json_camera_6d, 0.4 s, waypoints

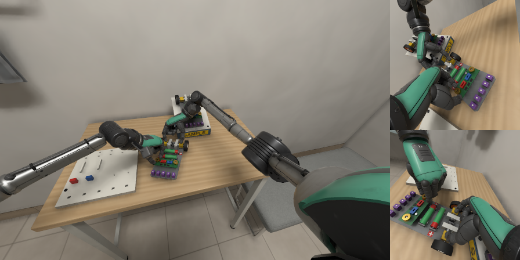R -100 47 643, -8 94 33, -99 -10 7, 37, tips 16 11 124, 15 82 125, 6 43 75, -10 40 66, -21 39 59. L -153 115 559, -3 78 63, -56 50 -65, 11, tips 16 -29 124, 15 -66 126, 7 -44 70, -10 -41 61, -21 -39 56. Base. Head -24 34. Camera 1346, 4 -78 -63
{"right": {"position": [-0.100, 0.047, 0.643], "rotation": [-0.100, 0.324, -0.941, -0.992, -0.104, 0.069], "gripper": 0.037, "thumb": [0.016, 0.011, 0.124], "index": [0.015, 0.082, 0.125], "middle": [0.006, 0.043, 0.075], "ring": [-0.010, 0.040, 0.066], "little": [-0.021, 0.039, 0.059]}, "left": {"position": [-0.153, 0.115, 0.559], "rotation": [0.826, 0.372, -0.424, -0.564, 0.504, -0.654], "gripper": 0.011, "thumb": [0.016, -0.029, 0.124], "index": [0.015, -0.066, 0.126], "middle": [0.007, -0.044, 0.070], "ring": [-0.010, -0.041, 0.061], "little": [-0.021, -0.039, 0.056]}, "base": [0.000, 0.000, 0.000], "head": [-0.419, 0.602]}

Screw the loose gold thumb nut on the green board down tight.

{"right": {"position": [-0.099, 0.054, 0.648], "rotation": [-0.099, 0.316, -0.943, -0.992, -0.109, 0.068], "gripper": 0.037, "thumb": [0.011, 0.011, 0.124], "index": [0.014, 0.082, 0.125], "middle": [0.006, 0.043, 0.075], "ring": [-0.010, 0.040, 0.066], "little": [-0.020, 0.039, 0.060]}, "left": {"position": [-0.152, 0.114, 0.557], "rotation": [0.986, -0.078, 0.147, 0.164, 0.622, -0.766], "gripper": 0.012, "thumb": [0.016, -0.028, 0.124], "index": [0.015, -0.066, 0.126], "middle": [0.007, -0.044, 0.072], "ring": [-0.010, -0.039, 0.065], "little": [-0.021, -0.039, 0.058]}, "base": [0.000, 0.000, -0.001], "head": [-0.417, 0.601]}
